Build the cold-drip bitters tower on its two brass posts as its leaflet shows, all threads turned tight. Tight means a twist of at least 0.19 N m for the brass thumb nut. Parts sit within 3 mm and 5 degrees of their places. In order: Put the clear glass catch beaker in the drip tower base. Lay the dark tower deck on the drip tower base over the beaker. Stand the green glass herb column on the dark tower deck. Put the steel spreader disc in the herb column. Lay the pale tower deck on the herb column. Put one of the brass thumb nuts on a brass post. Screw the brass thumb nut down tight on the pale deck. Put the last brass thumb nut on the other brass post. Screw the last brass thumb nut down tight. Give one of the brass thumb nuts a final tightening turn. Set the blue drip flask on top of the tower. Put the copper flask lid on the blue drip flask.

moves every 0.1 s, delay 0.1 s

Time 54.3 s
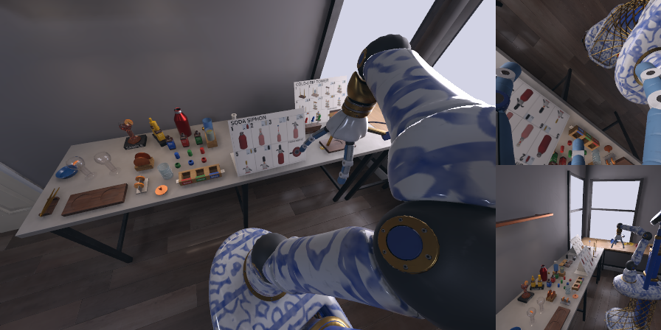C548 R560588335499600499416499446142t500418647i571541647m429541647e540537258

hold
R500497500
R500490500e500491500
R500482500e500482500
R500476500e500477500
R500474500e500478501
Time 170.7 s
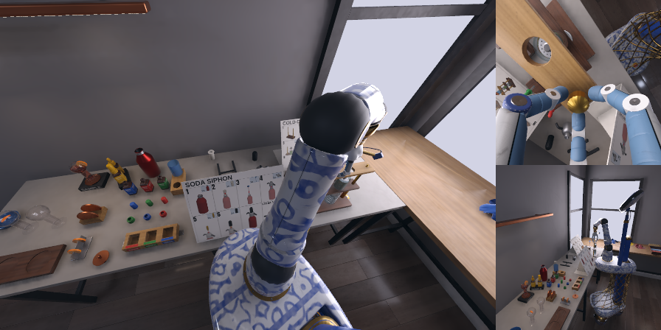C548 R588627358500600500416500446028t500478646i519511646m480512646e533538305

R500500500501521500500t500504500i496498500m503498500
R500500500501537500500t500499500i501500500m503498500
R500500500500552500500m501499501
R500500500500560500500t500505498i494497497m504497498
R500500500500561500500t500510497i488494495m509494495
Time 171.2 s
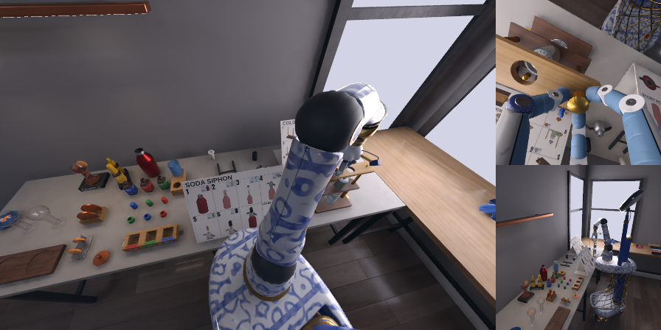C548 R588628358500600500400500497025t500479647i518510647m483511647e531538306

R500499500500562500500t500512495i484492492m513492492
R500499500500561500500i486493493
R500500501501562500500i486493493
R500499500501561500500m511493494e492503509
R500499501501561500500
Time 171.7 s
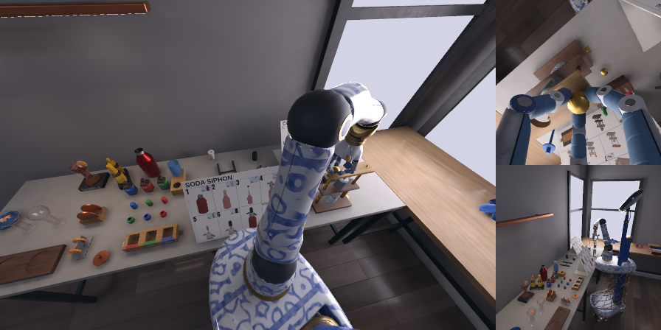C548 R589628358500600500461500592020t500482646i516508646m485510646e527540310

R500499501500561500500
R500499500500561500500
R500500500500562500500
R500499500501561500500e490505513
R500499501501562500500
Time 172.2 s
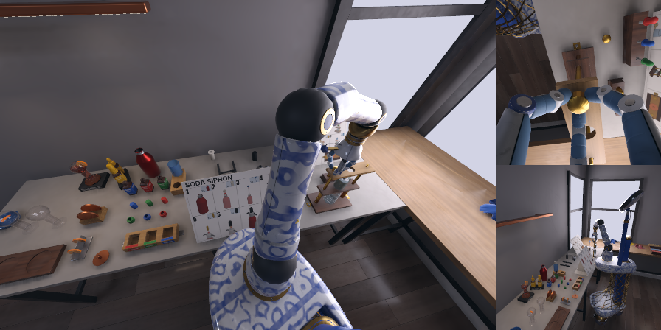C548 R588628358500600500564500577020t500482646i516508646m485510646e523542316

R500500501500562500500
R500500500500561500500
R500500500500561500500
R500499500500561500500e487512518
R500500500500561500500
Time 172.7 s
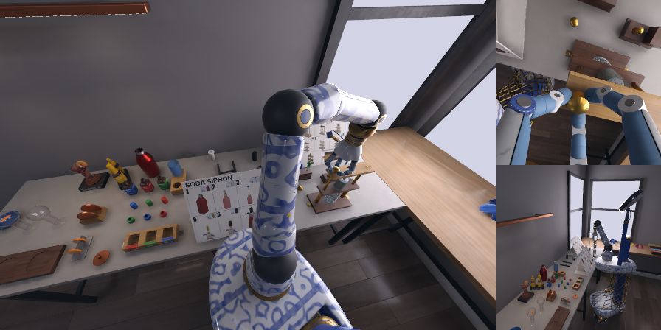C548 R589628358500600500597500478020t500482646i516509646m484510646e517547324

R500500500500561499500
R500500500500561499500
R500500500500562500500e489520522
R500500500500561500500
R500500500500562500500
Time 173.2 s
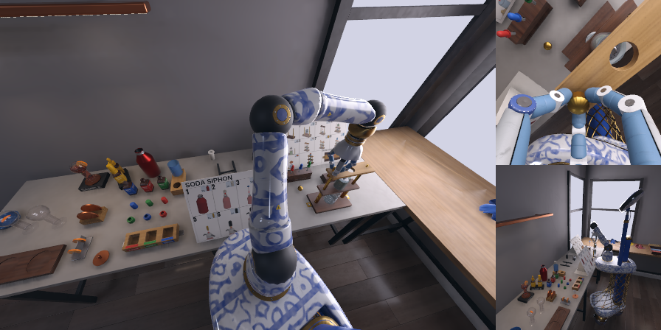C548 R589628358500600500535500406020t500482646i516509646m484510646e512553332

R500500500500562500500
R500500500500558500500e494522519
R500500500500537500500
R500500500500514500500
hold
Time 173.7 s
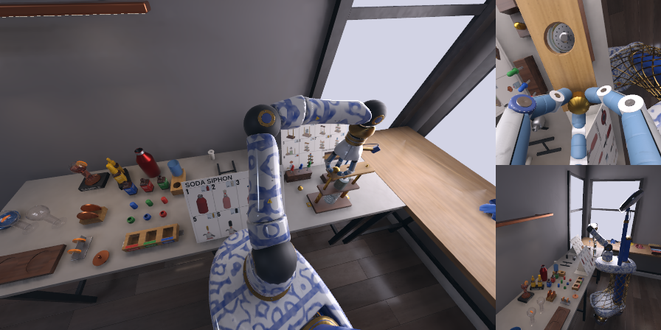C548 R589628358500600500441500419020t500483646i516509646m484510646e509563342

Rt500508496i487495494m509494495
Rt500507497i489496495m507495496
R500500500500500500500
R499500500500497500500t500503499i495497498m504497499
R499500500500492500500t500500501i500499500m501500500
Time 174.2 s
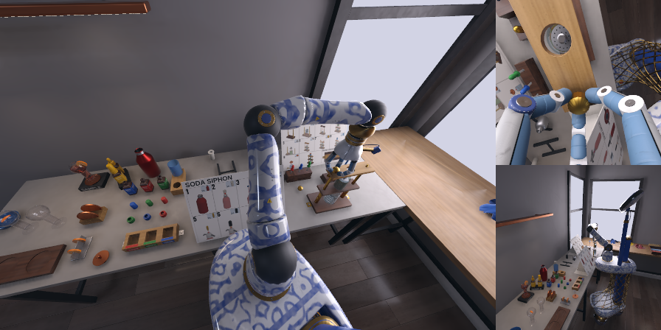C548 R589628358500600500441500419020t500483646i515509646m484510646e509563342

R499500500500477500500t500499500i501500500m500501500
R499500501500457500500t500499500i501500500m499501500
R500500500500443500500t500498499i502500500m498502500
R500499500500439500500t500498499i502500499e507480482
R500499500500437500500
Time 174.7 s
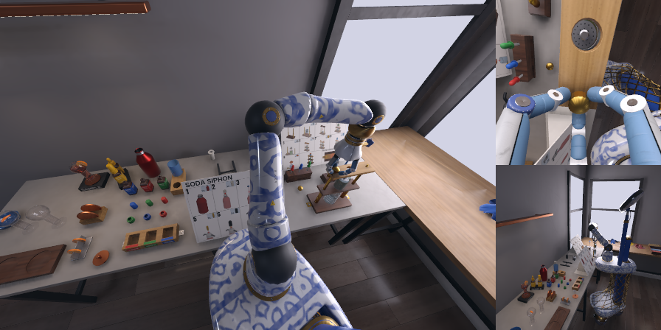C548 R589628358500600500502500400026t500480646i518510647m482511646e511555334

R500499500500437500500i502501500
R500499500500437500500t500499500m499500500
R500499500500438500500t500498501
R500500500500438500500m499500500e511487482
R500500500500438500500m499500500
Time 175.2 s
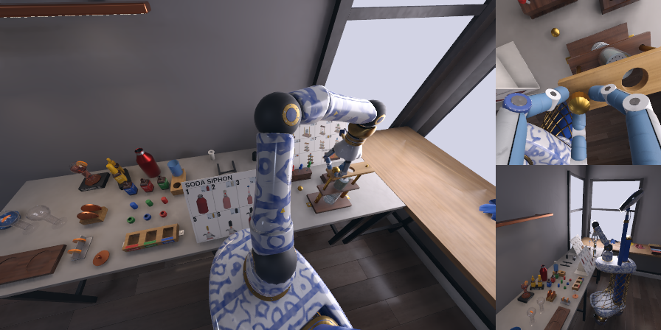C548 R588628358500600500591500459030t500477646i520511646m481512646e517546324

R500499500500437500500
R500499500500438500500m499500500
R500499500500439500500
R500500500499438500500
R500500500500438500500
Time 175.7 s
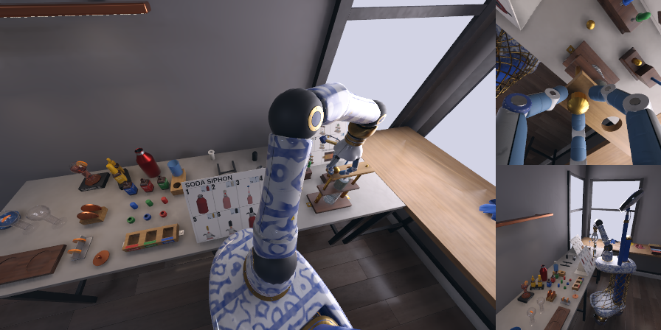C548 R588628358500600500577500564031t500477647i520511646m480512646e523541315

R500500500500438500500
R500499499500437500500e506497491
R500499500499438500500
R500500500499438500500
R500500500500438500500
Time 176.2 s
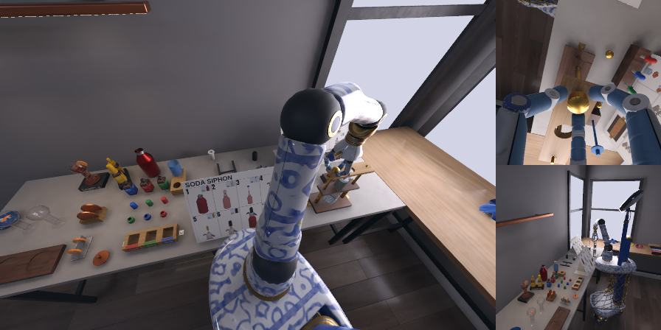C548 R588628358500600500476500597031t500477647i520511646m479512646e528540310

R500500500500438500500
R500500500500438500500
R500500500500437500500
R500500500500437500500
R499499500500438500500
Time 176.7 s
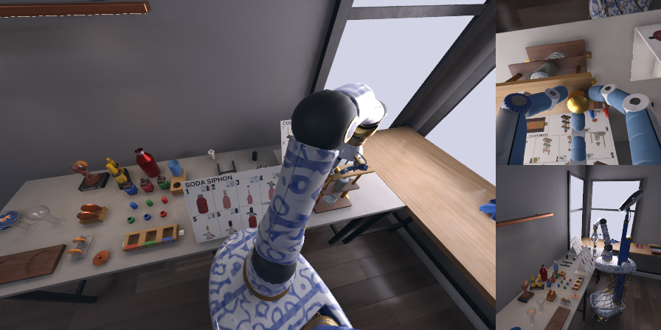C548 R588628358500600500405500532031t500477647i520511646m479512646e530539307

R500499500499438499500
R500500499500451499500
R500500500500475500500
hold
hold
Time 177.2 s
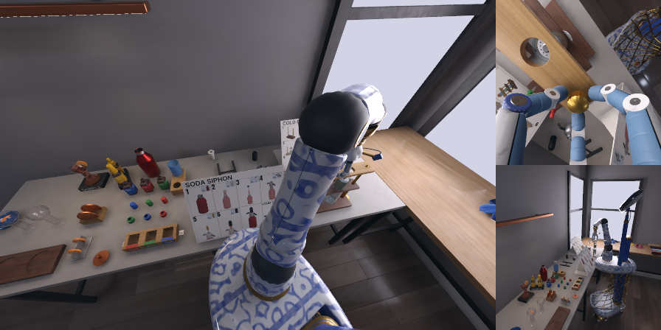C548 R588628358500600500416500446031t500477647i520511646m479512646e533538305

hold
R500500499500500500500
Rt500503500i498499500m502499500
R500500500500503500500t500505500i496498500m504498500
R500500500500507500500t500505500i496498500m504498500
R500500500500513500500t500505500i496498500m504498500
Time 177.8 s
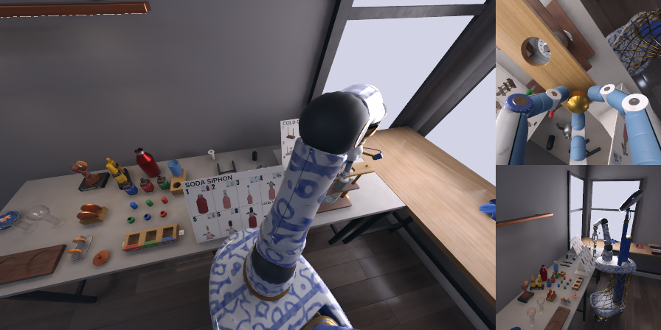C548 R588628358500600500415500447027t500479647i519511647m481511647e533538305

R500500500500521500500t500500499i499500500m504498500
R499500500500537500500t500502499i499499499m501499499
R499500500500552500500t500506498i493497497m505496497
R500500500501559500500t500511496i488494494m509493494
R500500500501560500500t500513494i485493492m512491493e492502508
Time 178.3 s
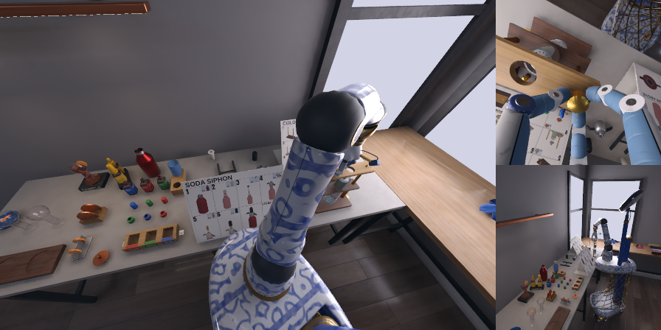C548 R588628358500600500400500498022t500481647i517509646m484510646e531538306

R500500500501562500500i486492493
R499499500500562500500t500511495
R500499500500562501500
R500499500500562501500
R500499500500561500500
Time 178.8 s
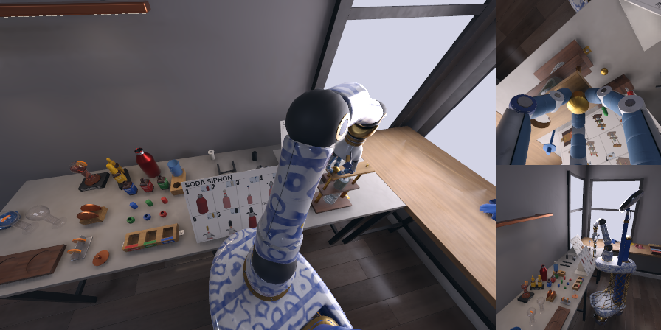C548 R588628358500600500462500593020t500482646i516509646m484509646e527540311

R500500500500561500500
R500500500501561500500
R500500500501561500500
R500500500500561500500e488506514
R500500500500562500500
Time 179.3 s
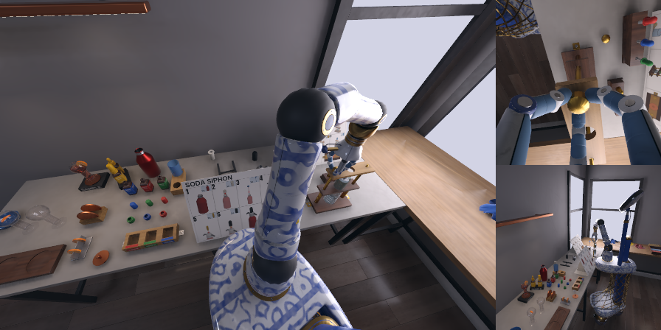C548 R589628358500600500564500577020t500482646i516509646m484509646e523542316

R500500500500562500500
R500500500500561500500
R500500500500561500500
R499500500500561499500e487511518
R500500500500561500500
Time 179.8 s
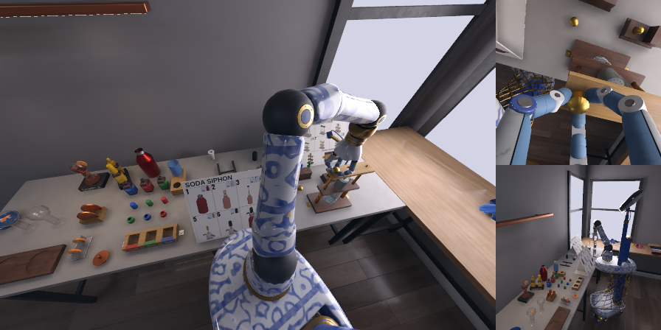C548 R589628358500600500597500477020t500482646i516509646m484509646e517546324

R500500500500561500500
R500500500500561500500e488517521
R499500500500562499500
R499500500500561499500
R500500500500561500500e491522521
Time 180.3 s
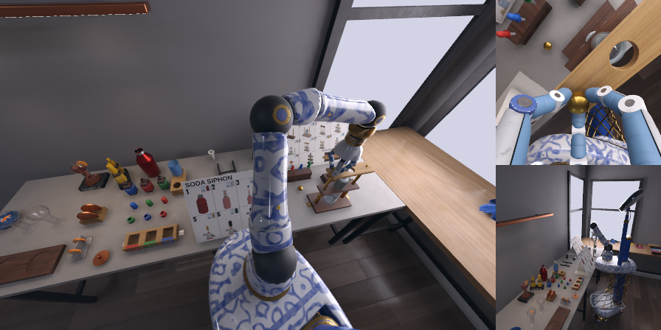C548 R588628358500600500534500406020t500482646i516509646m484509646e512553332

R500500500500561500500
R500500500500557500500
R500500500500538500500
hold
hold
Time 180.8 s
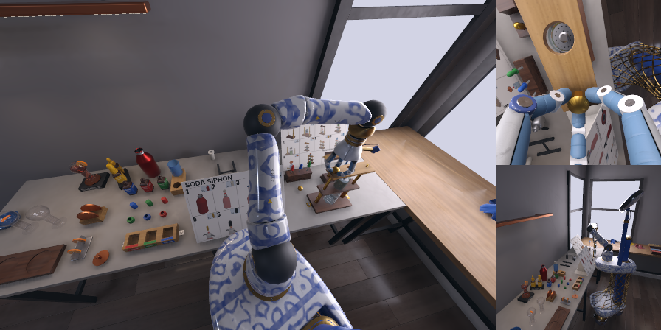C548 R589628358500600500440500420020t500482646i516509646m485509646e509563341

hold
R499500500500500500500
R499500500500499500500t500509497i490493495m509493496
R500500500500494500500t500503499i497498499m503498499
R500500500500486500500t500499500i500501500m499500500
R500500500500467500500i501501500m499501500e502490492
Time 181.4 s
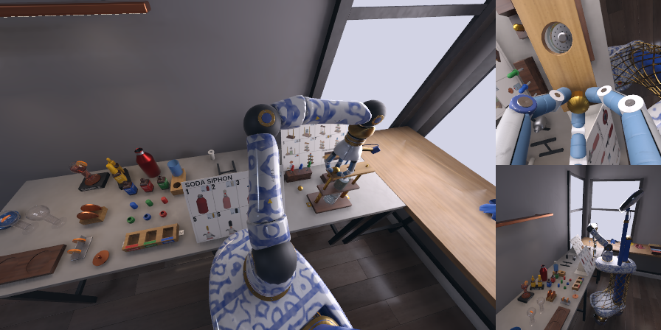C548 R589628358500600500445500417021t500481647i516510647m484509646e509562341

R500500500500449500500t500498500i502500500m499501500
R500500500500440500500t500498500i502500500m498502500
R500499500500438500500t500497499i503501499m497502499
R500499500500438500500m498502500
R500499500500437500500t500498500i502501500e510483480
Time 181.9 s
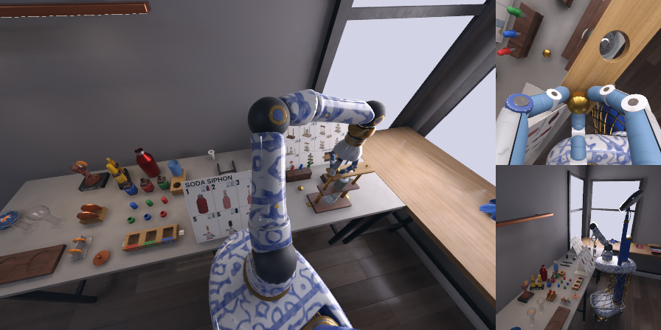C548 R588628358500600500535500406028t500478646i519511646m481511646e512554333

R500499500500438500500
R500500500499439500500m499500500
R500500500499439500500
R500499500500438500500
R500499500500438500500
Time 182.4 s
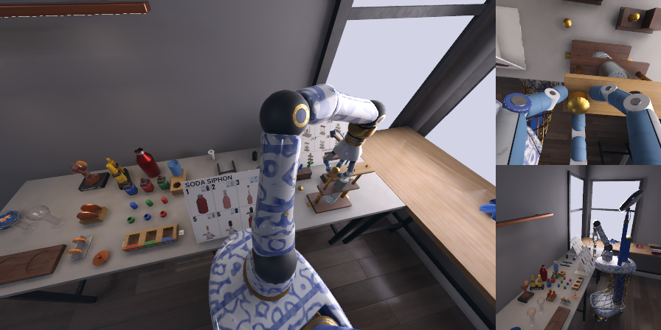C548 R588628358500600500600500490031t500476647i521512647m479512646e518546323

R500499500500437500500e510492486
R500500500500437500500
R500500500500438500500
R500500499499438500500
R500500500499438500500
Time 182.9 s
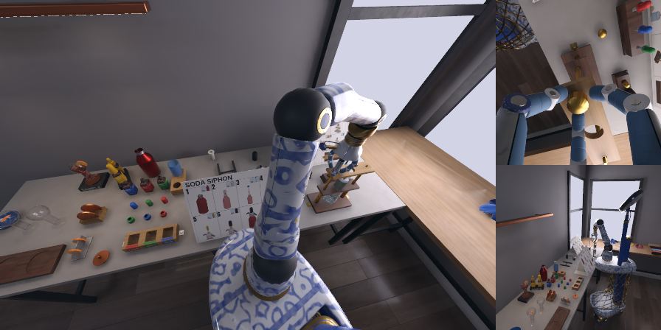C548 R589628358500600500552500585032t500476647i521512647m479512646e524541315

R500500500499438500500
R500499500500438500500
R500499500500438500500
R500500500500437500500
R500500500499438500500
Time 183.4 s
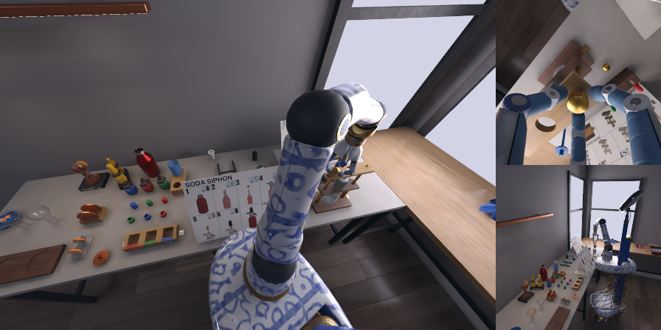C548 R588628358500600500436500577032t500476647i521512647m479512646e529539309

R499500500499439500500
R499500500500438500500
R500500500500438500500
R500499499500438500500
R500499500500442500500
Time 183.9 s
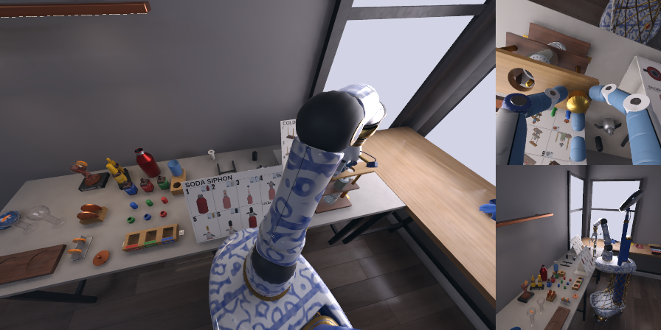C548 R588628358500600500402500478032t500476647i521512647m479512646e532538305

R500500500500462500500
R500500500500485500500
hold
hold
hold
hold
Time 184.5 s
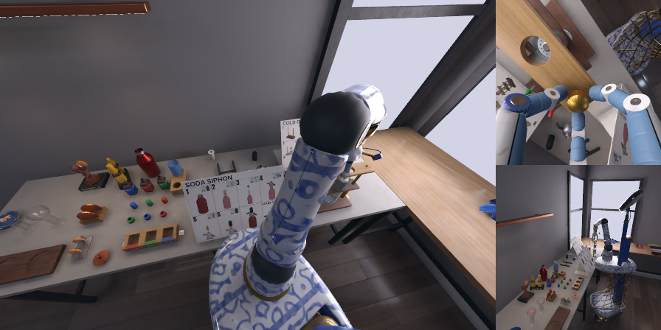C548 R588628358500600500416500446032t500476647i521512647m479512646e533538305

R500500500500503499500t500505500i496497500m504498500
R501500500500507499500
R501500500500513500500t500505500i496497500
R500500500500521500500t500501500i495498500m504498500e496501505
R500500500500537500500i499500500m504498500
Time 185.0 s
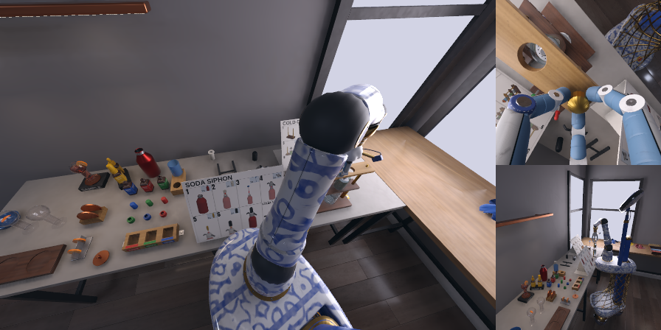C548 R589628358500600500409500458023t500481647i517509647m483510646e533538305

R499500500501552500500t500504498i496498498m503498498
R500500500501560500500t500509496i491496495m507495496
R500500500501562500500t500512494i486493492m511492493
R500499501500562500500t500512495i486493493
R500499501500561500500
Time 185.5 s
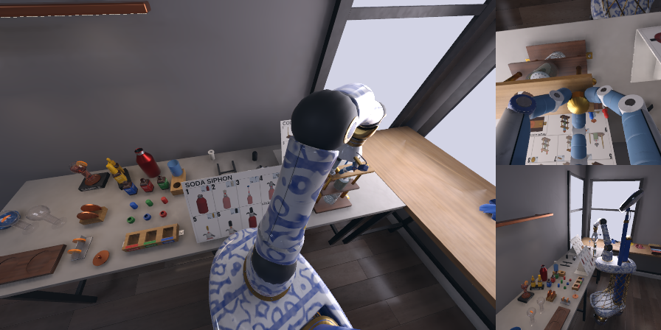C548 R588628358501600500413500550020t500482646i516508646m484510646e530539307

R500499501501562500500m511492494
R500499500501562500500
R500499500501561501500e492504510
R500499501501561501500
R500500501500562500500
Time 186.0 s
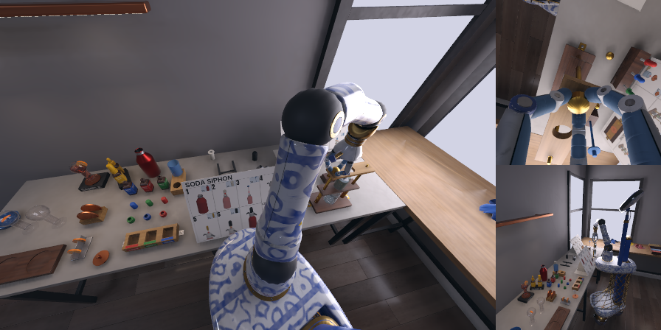C548 R588628358500600500505500600020t500482646i516508646m484510646e527540311

R500500500500561500500
R500500500500562500500
R500499500501562500500
R501500500501561500500e488507516
R501500500500561500500
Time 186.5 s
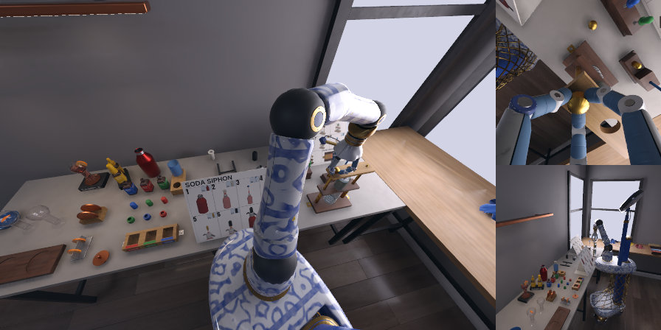C548 R588628358500600500591500541020t500482646i516509646m484509646e522542317

R500500500500561500500
R500500500500562499500
R500500500500561499500
R500500500500561500500
R500500500501561500500e488518521
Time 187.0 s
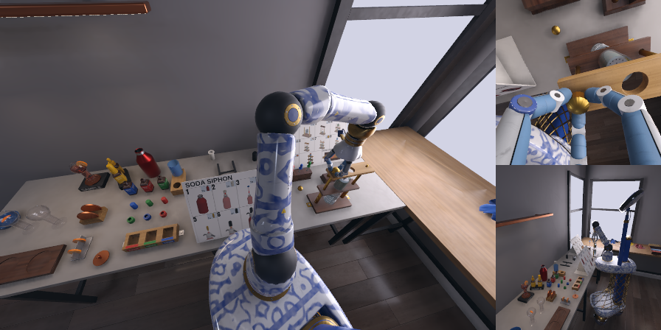C548 R589629358500600500571500429020t500482646i516509646m484510646e515549328

R500500500501562500500
R500500500500562500500
R500500500500561500500
R500500500500560500500
R500500500500558500500i487492493m512491493e494522520
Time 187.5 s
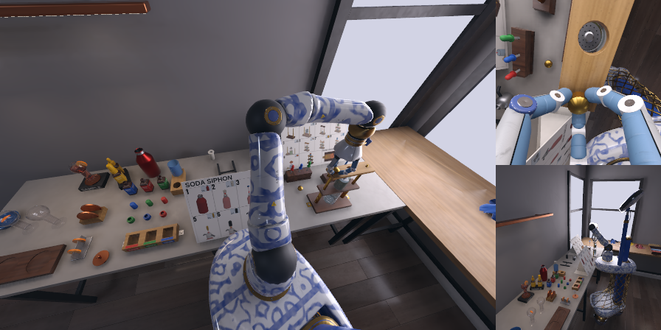C548 R589628358500600500480500402020t500483646i516509646m484510646e511557336

R500500500500537500500
hold
R500500500500502500500
hold
hold
R500500500500494500500t500508497i490494495m508493496
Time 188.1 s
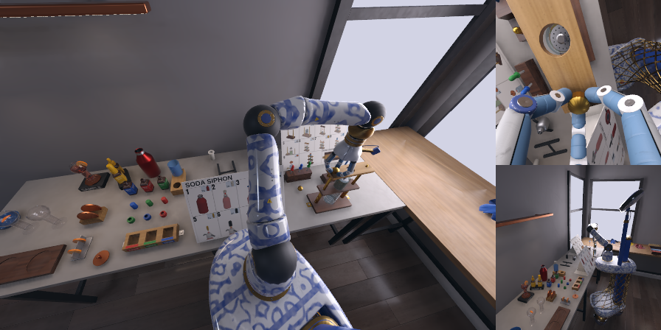C548 R589629358500600500440500420020t500483646i516509646m484510646e509563341

R499500500500485500500t500503499i497498499m503498499
R499500500500468500500t500499500i501500500m500501500
R499500500499451500500t500499500m499501500
R500500500499442500500t500498500i502500500m499502500e507482483
R500499501500440500500i502500500m498502500
